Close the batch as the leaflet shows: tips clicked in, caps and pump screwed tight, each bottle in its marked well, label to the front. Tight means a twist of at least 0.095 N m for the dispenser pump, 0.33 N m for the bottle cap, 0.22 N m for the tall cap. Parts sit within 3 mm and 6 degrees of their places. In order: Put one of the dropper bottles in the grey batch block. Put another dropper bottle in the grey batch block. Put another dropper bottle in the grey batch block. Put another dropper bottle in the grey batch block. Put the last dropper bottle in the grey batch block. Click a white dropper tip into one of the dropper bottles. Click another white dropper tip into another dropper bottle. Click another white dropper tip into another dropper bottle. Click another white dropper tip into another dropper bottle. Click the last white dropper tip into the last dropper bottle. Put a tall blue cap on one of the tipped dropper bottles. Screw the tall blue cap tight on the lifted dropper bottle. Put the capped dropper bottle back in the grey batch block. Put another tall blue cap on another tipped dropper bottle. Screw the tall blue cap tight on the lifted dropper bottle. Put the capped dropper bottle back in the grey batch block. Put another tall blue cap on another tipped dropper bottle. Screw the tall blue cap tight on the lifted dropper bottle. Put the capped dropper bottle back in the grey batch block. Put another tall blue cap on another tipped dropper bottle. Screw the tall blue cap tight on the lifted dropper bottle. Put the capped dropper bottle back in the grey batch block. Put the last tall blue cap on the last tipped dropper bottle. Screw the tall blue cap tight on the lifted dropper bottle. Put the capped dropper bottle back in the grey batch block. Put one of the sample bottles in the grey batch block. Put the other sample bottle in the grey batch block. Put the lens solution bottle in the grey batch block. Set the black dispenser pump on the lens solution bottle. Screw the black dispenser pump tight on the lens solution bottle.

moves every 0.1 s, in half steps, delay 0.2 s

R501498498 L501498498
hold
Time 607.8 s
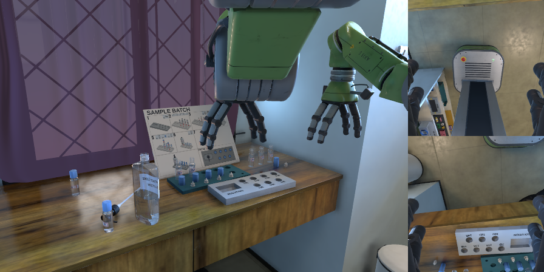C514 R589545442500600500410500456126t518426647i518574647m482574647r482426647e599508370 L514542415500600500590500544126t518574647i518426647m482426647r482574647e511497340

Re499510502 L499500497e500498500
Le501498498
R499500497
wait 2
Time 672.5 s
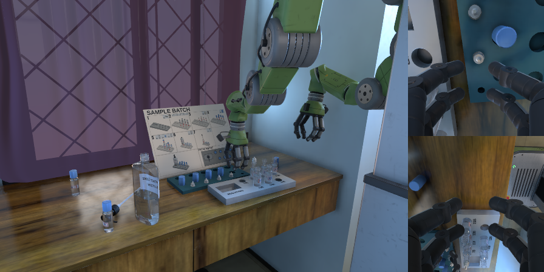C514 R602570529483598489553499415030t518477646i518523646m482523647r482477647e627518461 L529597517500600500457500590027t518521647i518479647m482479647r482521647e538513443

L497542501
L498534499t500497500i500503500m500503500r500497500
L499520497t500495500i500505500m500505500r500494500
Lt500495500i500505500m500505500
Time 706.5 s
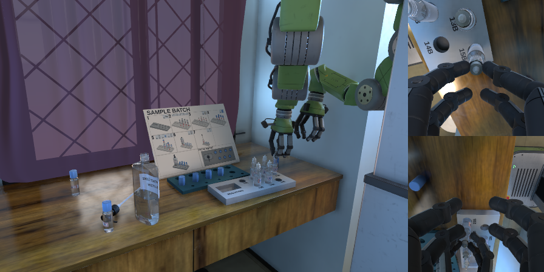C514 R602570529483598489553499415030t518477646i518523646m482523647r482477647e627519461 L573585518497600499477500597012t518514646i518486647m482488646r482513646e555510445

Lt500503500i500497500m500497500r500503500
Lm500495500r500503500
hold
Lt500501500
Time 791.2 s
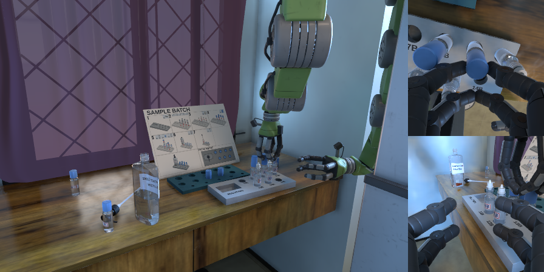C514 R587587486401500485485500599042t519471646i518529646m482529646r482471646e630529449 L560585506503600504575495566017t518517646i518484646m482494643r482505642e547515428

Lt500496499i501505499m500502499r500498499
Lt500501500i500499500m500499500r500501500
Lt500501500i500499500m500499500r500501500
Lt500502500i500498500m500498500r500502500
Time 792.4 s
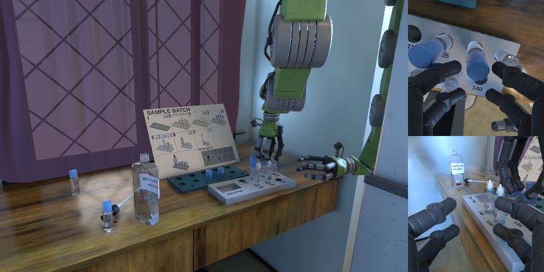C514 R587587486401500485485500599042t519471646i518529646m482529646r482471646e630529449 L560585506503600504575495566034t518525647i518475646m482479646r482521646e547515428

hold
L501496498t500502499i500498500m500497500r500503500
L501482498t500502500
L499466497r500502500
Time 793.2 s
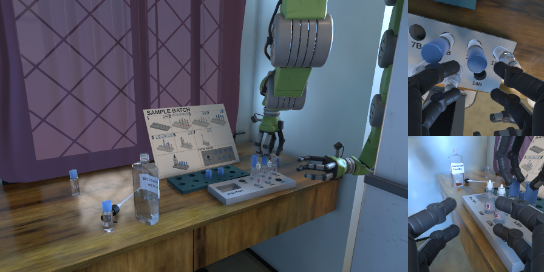C514 R587587486401500485485500599042t519471646i518529646m482529646r482471646e630529449 L560579506503600504574495567038t518527647i518473646m482473646r482527646e547513427

L416508521499488502500
L402532522496486503500
L396544524496486503500
L396546524498484504500
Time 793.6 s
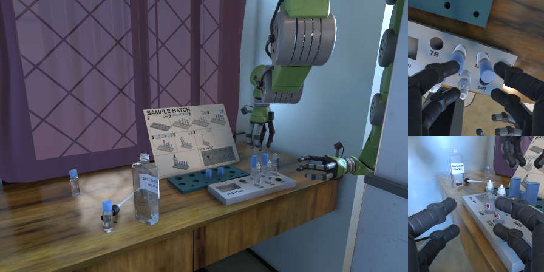C514 R587587486401500485485500599042t519471646i518529646m482529646r482471646e630529449 L548574509503600503569496572038t518527647i518473646m482473646r482527647e544510430

L401548524500484504500
L409552521500486504500
L439554512501490503500
L468550505502492501500
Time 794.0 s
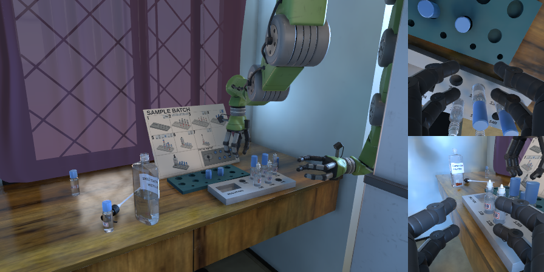C514 R587587486401500485485500599042t519471646i518529646m482529646r482471646e630529449 L527583514501600500561499579038t518527647i518473646m482473646r482527647e537510438

L488532501
L498510499
hold
hold
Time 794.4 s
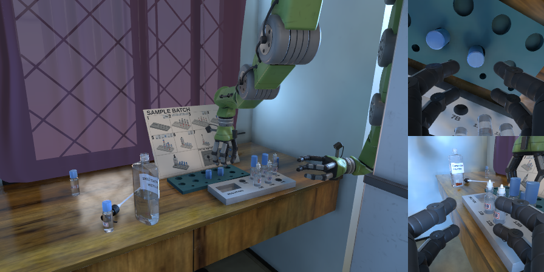C514 R587587486401500485485500599042t519471646i518529646m482529646r482471646e630529449 L518593516501600500556500583038t518527647i518473646m482473646r482527647e533510444

L499518497
L499536497
L500542496
L501532498t500497500i500502500m500502500r500497500
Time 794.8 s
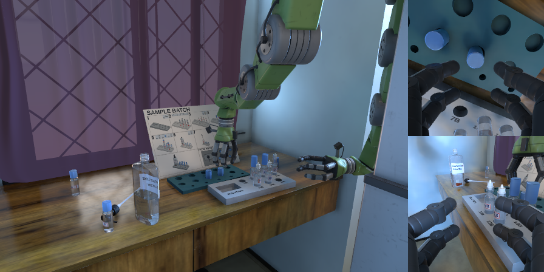C514 R587587486401500485485500599042t519471646i518529646m482529646r482471646e630529449 L518595516500600500556499583038t518527647i518473646m482473646r482527647e533510444

L502520496t500491500i500508500m500508500r500492500
Lt500496499i500505499m500505499r500494499
Lt500483493i500525491m500524491r500475490
Lt500497500i500502500m500502500r500497500
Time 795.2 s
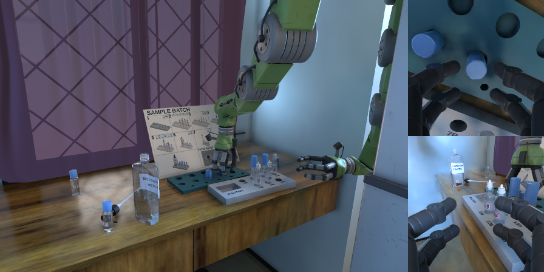C514 R587587486401500485485500599042t519471646i518529646m482529646r482471646e630529449 L518602516500600500556500583033t518524647i518475646m482475646r482524647e533510446

Lt500503501i500496502m500501502r500499502
Lt500496499i500508498m500502501r500499501
Lt500479490i500531484m500527486r500473485
L498496499t500465480i500547467m500544468r500456467
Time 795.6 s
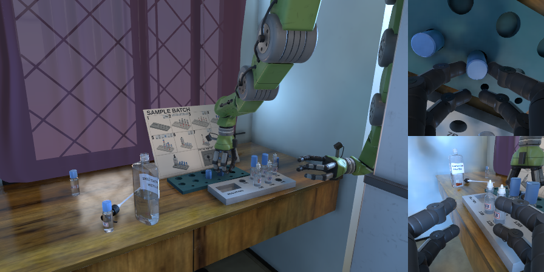C514 R587587486401500485485500599042t519471646i518529646m482529646r482471646e630529449 L518602516500600500556499583022t518519646i518481646m482485645r482514645e533510446

L499484497t500467482i500543471m500535475r500465475
L502468496500496500500t500470484i500540476m500529481r500471481
L505444491500484500500t500473486i500537479m500526484r500475484
L512428482500468500500t500475488i500535481m500524486r500477486
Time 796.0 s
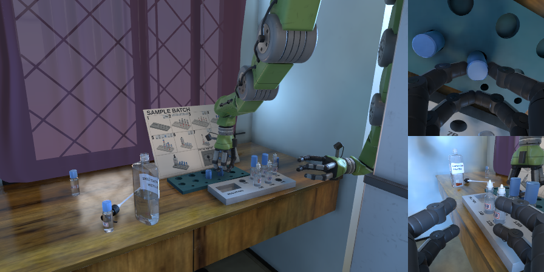C514 R587587486401500485485500599042t519471646i518529646m482529646r482471646e630529449 L518601516500600500556499583016t518517645i518485644m482495641r482504640e533510445

L526426460500452500500t500478489i500532483m500521488r500480488
L542434439498444499500t500479491i500530485m500519490r500482490
L554446425498442499500t500481491i500528486m500517491r500484491
L564456423498442499500t500482492i500527487m500516492r500485492
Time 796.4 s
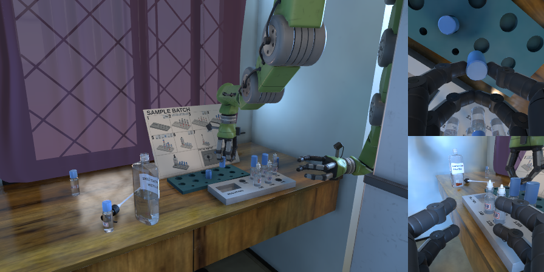C514 R587587486401500485485500599042t519471646i518529646m482529646r482471646e630529449 L521588512500600501538499593017t518517645i518484645m482494641r482504641e536512437

L578460435496440498500t500482493i500525489m500515493r500486493
L588460454496440498500t500483493m500514493r500487493
L597462480496440498500i500524489
L601464498498442499500t500485494i500523490m500512494r500489494
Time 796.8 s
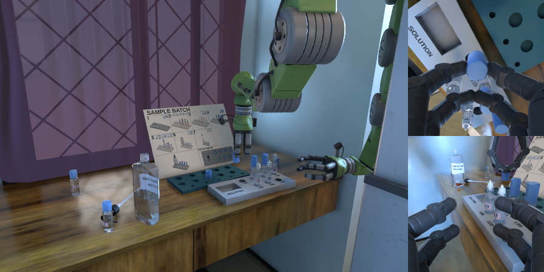C514 R587587486401500485485500599042t519471646i518529646m482529646r482471646e630529449 L534577498500600502497498600017t518517645i518484645m482494642r482504642e541515420

L595472508498446499500t500486494i500521491m500511495r500490495
L584484509498452499500t500487495i500520492m500509496r500491496
L556508505498464499500i500519492r500492496
L529524502499476497500i500518493m500508496
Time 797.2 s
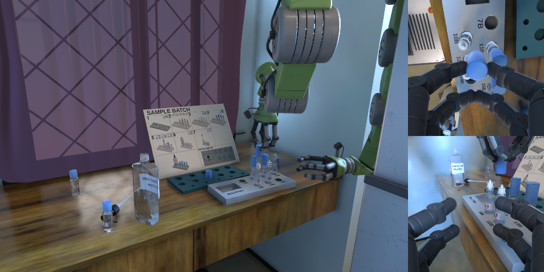C514 R587587486401500485485500599042t519471646i518529646m482529646r482471646e630529449 L554570497499600501457499590018t518517645i518484645m482494642r482505642e545514420

L507522499499488497500t500488495r500493496
Li500517494m500507497r500493497
L499500497t500488496
Lr500494497
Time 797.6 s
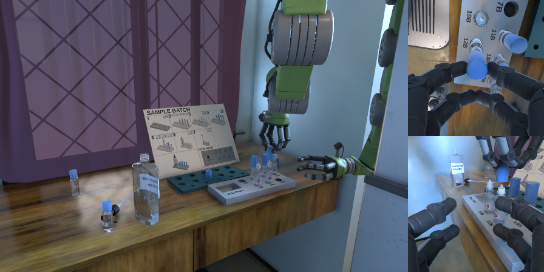C514 R587587486401500485485500599042t519471646i518529646m482529646r482471646e630529449 L562573498499600500440500580018t518518646i518484645m482494642r482505642e547515423

Lt500489496i500517493m500506497
Li500515494m500505498r500495498
L499506497t500491497i500513495m500503499r500497499
L500518496502500501500t500492497i500512495m500502499r500498499
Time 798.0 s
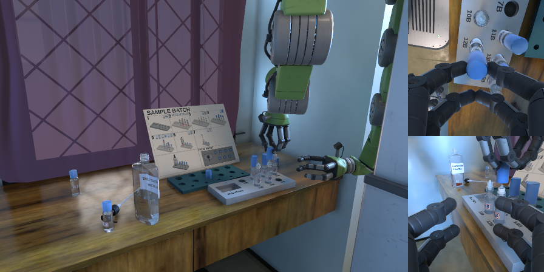C514 R587587486401500485485500599042t519471646i518529646m482529646r482471646e630529449 L561573498500600500440500580018t518518646i518484646m482494642r482505642e547516422

L500526496i500512496r500498499
L500528496t500493497i500511496m500501499r500499499
L499530497i500510497r500499500
L499528497t500492497
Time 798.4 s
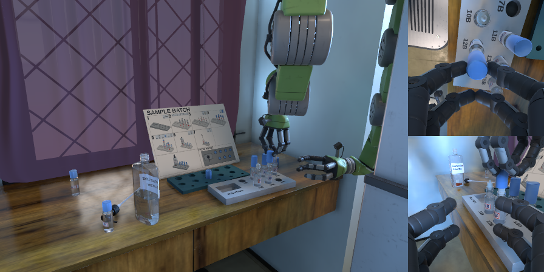C514 R587587486401500485485500599042t519471646i518529646m482529646r482471646e630529449 L562577498499600500440499580018t518518646i518484646m482493643r482506643e547517422

L502524492500526500500t500490496i500515494m500505498r500495498
L505510487502572501500t500489496i500518493m500507497r500492497
L502506479500606500500t500488496i500518493m500509497r500491496
L499506477500620500500t500487495i500519493m500509496
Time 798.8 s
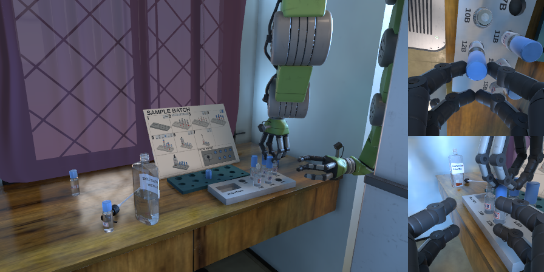C514 R587587486401500485485500599042t519471646i518529646m482529646r482471646e630529449 L562582497499600500445499584018t518518646i518483646m482493643r482506643e547518422

L496506478500622500500i500518493
L493506478500622500500t500488496i500517494m500507497r500493497
L489506478498622499500
L485506481498622499500
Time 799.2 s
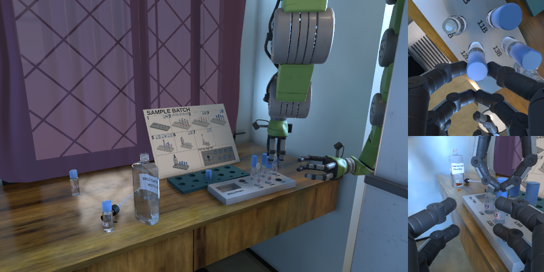C514 R587587486401500485485500599042t519471646i518529646m482529646r482471646e630529450 L562582494499600501522499598018t518517645i518484646m482494643r482505643e547517418

L487498486498596499500t500489497i500515495m500506498r500495498
Re500502500 L493484492498550499500t500490497m500505498e497484494
L498468495i500514495m500504498r500496498
L505454496500494500500t500492497i500512496m500502499r500498499
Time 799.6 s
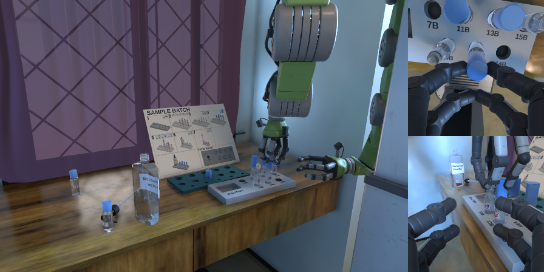C514 R587587486401500485485500599042t519471646i518529646m482529646r482471646e630529450 L560582491500600501586499552018t518517646i518484646m482493643r482505643e546516415

R501498498 L523454487500478500500t500495498i500509497m500499500r500501500
L548458474500460500500t500496498i500507498m500497501r500503501
L569464465500446500500t500497499i500506499m500496502r500504502
L583466463500438500500t500495499i500507498m500498501r500502501
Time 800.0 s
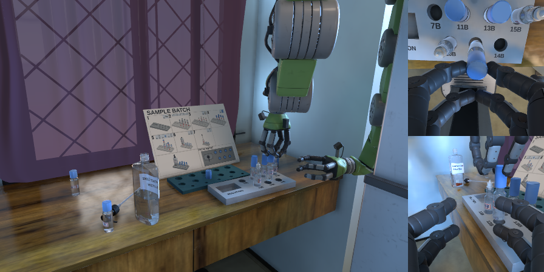C514 R587587486401500485485500599042t519471646i518529646m482529646r482471646e630529449 L562574490501600501586499552019t518518646i518483646m482493643r482506643e546513413

L586474471500442500500t500492498i500511496m500503499r500497499
L579484488498456499500
L568494500498474499500t500493498i500510497m500503499r500497499
L554498504499488497500t500495498i500508498m500499501r500501501
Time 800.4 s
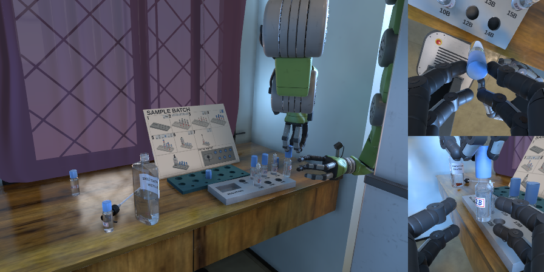C514 R587587486401500485485500599042t519471646i518529646m482529646r482471646e630529449 L578568483500600502558499581019t518518647i518483647m482490644r482509644e548513412

L537498504i500506498m500497501r500503501
Lt500496499i500505499m500496502r500504502
Lt500497499m500496501
Li500504499m500497501r500503501
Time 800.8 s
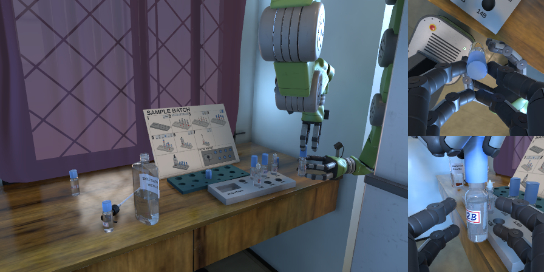C514 R588587486401500485485500599042t519471646i518529646m482529646r482471646e630529449 L589567484500600501547499588019t518518647i518483647m482491644r482508644e552513416

Lm500498501
Lt500498500i500504499m500498501r500502501
Li500503499
hold
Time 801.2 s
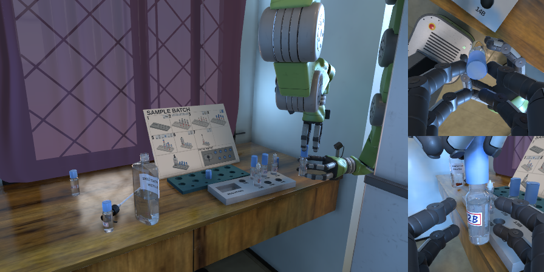C514 R587587486401500485485500599042t519471646i518529646m482529646r482471646e630529449 L590567484500600501548499588020t518518647i518482647m482488646r482511646e552513417

Lr500501500
Lt500498499
hold
Lm500499500
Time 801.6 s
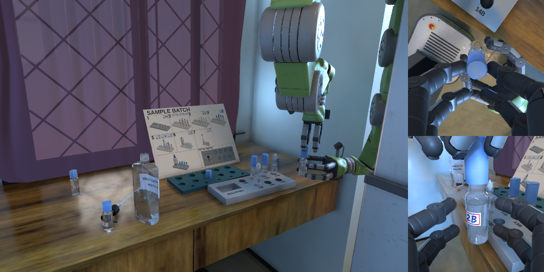C514 R588587486401500485485500599042t519471646i518529646m482529646r482471646e630529449 L590567484500600501548499588021t518519647i518482647m482486646r482513646e552513417

hold
hold
hold
hold
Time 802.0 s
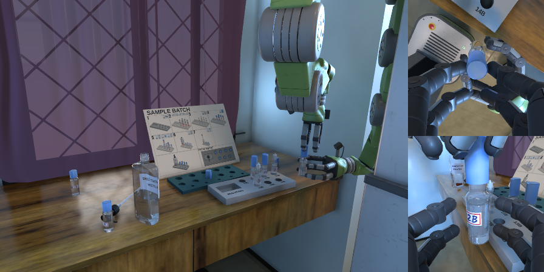C514 R588587486401500485485500599042t519471646i518529646m482529646r482471646e630529449 L590567484500600501548499588021t518519647i518482647m482486646r482513646e552513417

hold
hold
hold
hold
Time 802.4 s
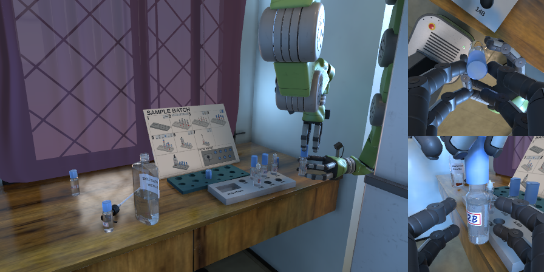C514 R588587486401500485485500599042t519471646i518529646m482529646r482471646e630529449 L590567484500600501548499588021t518519647i518482647m482485646r482513646e552513417

hold
hold
hold
hold
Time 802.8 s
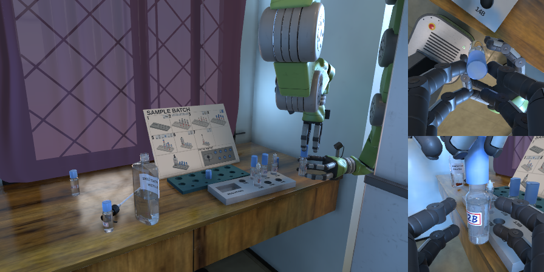C514 R588587486401500485485500599042t519471646i518529646m482529646r482471646e630529449 L590567484500600501548499588021t518519647i518482647m482485646r482513646e552513417

hold
hold
hold
hold
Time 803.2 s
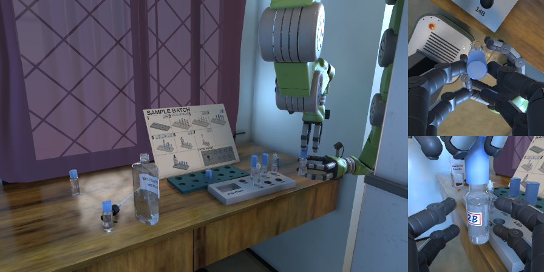C514 R588587486401500485485500599042t519471646i518529646m482529646r482471646e630529449 L590567484500600501548499588021t518519647i518482647m482485646r482513646e552513417

hold
L500498496
L499496493
L499496493
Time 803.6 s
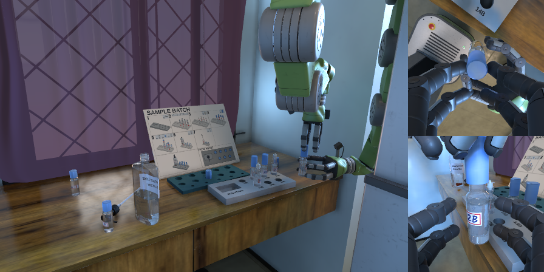C514 R588587486401500485485500599042t519471646i518529646m482529646r482471646e630529449 L590567484500600501548499588021t518519647i518482647m482485646r482513646e552513417

hold
hold
L499500497
hold
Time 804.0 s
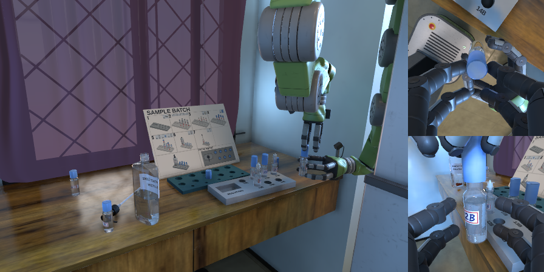C514 R588587486401500485485500599042t519471646i518529646m482529646r482471646e630529449 L590566483500600501548499588021t518519647i518482647m482485646r482513646e552513416

hold
hold
hold
hold
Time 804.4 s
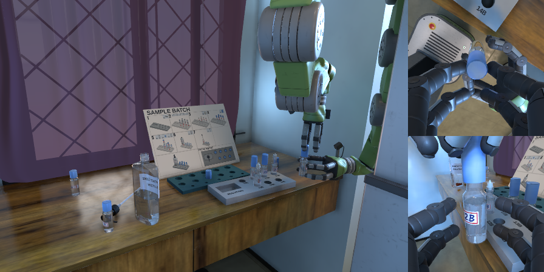C514 R588587486401500485485500599042t519471646i518529646m482529646r482471646e630529449 L590567483500600501548499588021t518519647i518482647m482485646r482513646e552513416

hold
hold
hold
hold
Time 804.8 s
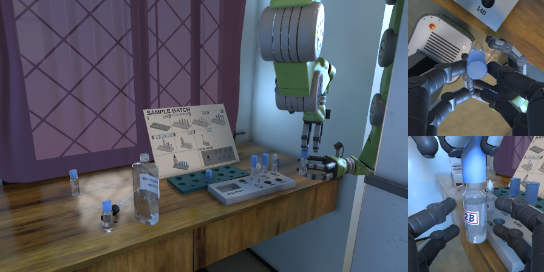C514 R588587486401500485485500599042t519471646i518529646m482529646r482471646e630529449 L590567483500600501548499588021t518519647i518482647m482485646r482513646e552513416

Rt500502500i500498500m500498500r500502500 Lt500497499i501505498m500502499r500498499
Rt500508500i500493500m500492500r500508500 Lt500492497i501512495m500509496r500491496
Rt500511500i500489500m500489500r500511500 Lt500486495i501520492m500517493r500484493
Rt500511500i500489500m500489500r500511500 Lt500482493i501524489m500519491r500481491
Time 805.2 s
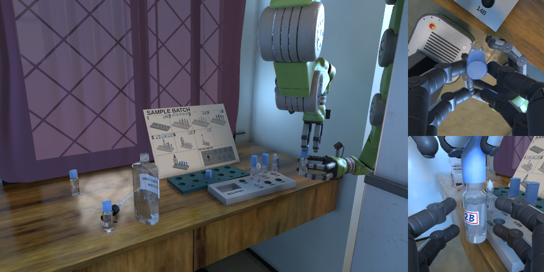C514 R588587486401500485485500599042t519471646i518529646m482529646r482471646e630529449 L590567483500600501548499588020t518519647i518482647m482486646r482513646e552513416

Rt500510500i500489500m500490500r500510500 Li501524489r500486493
Rt500504499i500493498m500493498r500507498
Rt500510496i500486494m500484493r500515494 Lt500483493i501524489
Rt500519492i500475489m500473488r500525489
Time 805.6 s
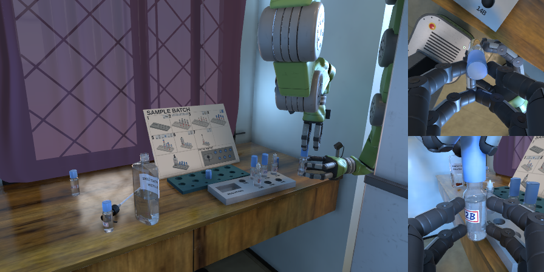C514 R588587486401500485485500599022t519481647i518519647m482519647r482481647e630529449 L590567483500600501548499588018t518517647i518484646m482494643r482505643e552513416

hold
Rt500518493m500475490
L499500497500508500500
L495500493500546500500
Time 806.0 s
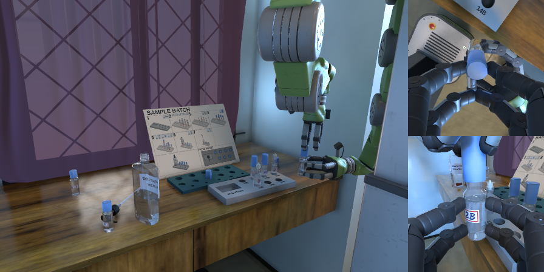C514 R588587486401500485485500599019t519483646i518517646m482517646r482483646e630529449 L590567483500600501548499588017t518517647i518484646m482494643r482505643e552513416

Rm500475489 L489500487500586500500
L485500485502606501500
L483500489502610501500
L483500493500610500500
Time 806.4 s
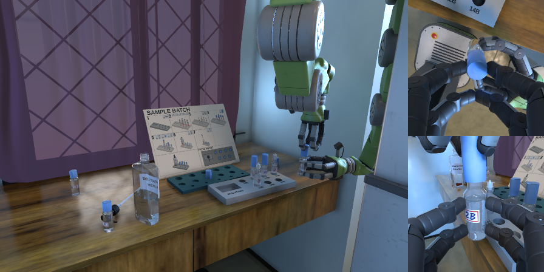C514 R588587486401500485485500599019t519483646i518518646m482517647r482483646e630529449 L589567482501600500572499569017t519517647i518484646m482494643r482505643e551512415

L481500497500610500500
L482500499500610500500
L482500504500612500500
L485500508500612500500
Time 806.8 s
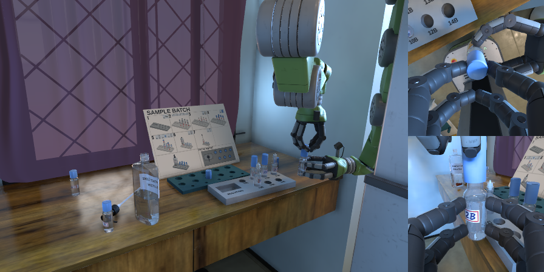C514 R588587486401500485485500599019t519483646i518518646m482517647r482483646e630529449 L585567481501600500600499497017t519517647i518484646m482494643r482505643e549510412

L487500507500604500500
L493500505500566500500
L497500501500526500500
hold
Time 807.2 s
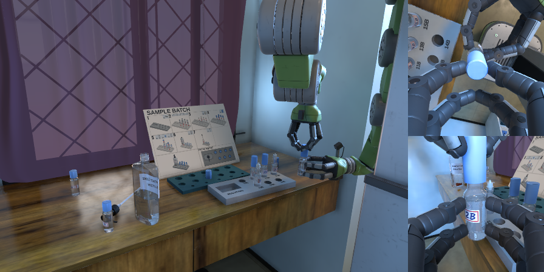C514 R588587486401500485485500599019t519483646i518518646m482517647r482483646e630529449 L582567482501600500568499427017t519517647i518484646m482494643r482505643e549507413

hold
hold
Li501524490
Li501524490
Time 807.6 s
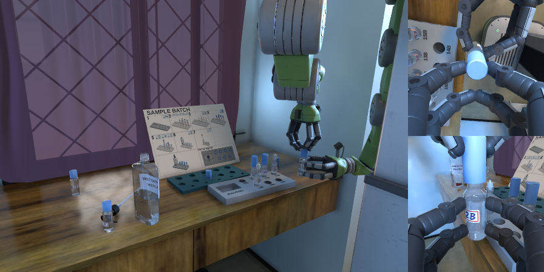C514 R588587486401500485485500599019t519483646i518517646m482517647r482483646e630529449 L582567483501600499560499420017t519517647i518484646m482494643r482505643e549506413

Li501524490
Li501524490
Li501524490
Li501524490
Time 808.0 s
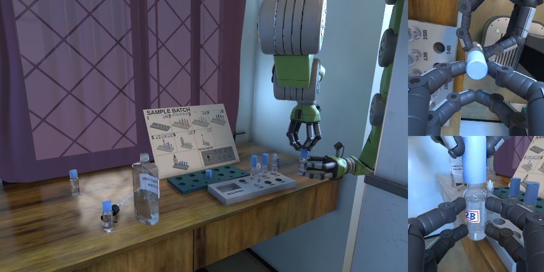C514 R588587486401500485485500599019t519483646i518517646m482517647r482483646e630529449 L582567483501600499560499420017t519517647i518484646m482494643r482505643e549506413

Li501524490
Li501524490
Li501524490
Rt500512495i500482493m500481492r500518493 Li501524490
